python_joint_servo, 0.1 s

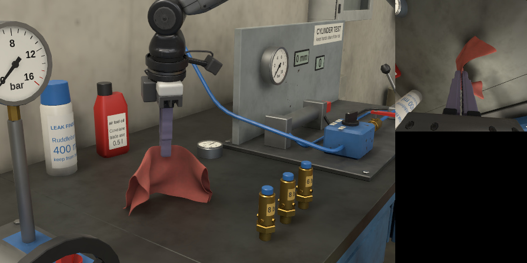R joints -27 20 16 79 -12 59 -20, 459 181 108, 16 -12 -98, -77 60 -20, 2. Camera -50 746 361, 59 -76 -28, -79 -61 0
arm.servo_j([-0.463, 0.355, 0.286, 1.385, -0.211, 1.037, -0.346])
arm.gripper.move(0.002)

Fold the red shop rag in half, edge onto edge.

arm.servo_j([-0.485, 0.342, 0.289, 1.395, -0.254, 1.032, -0.303])
arm.gripper.move(0.003)
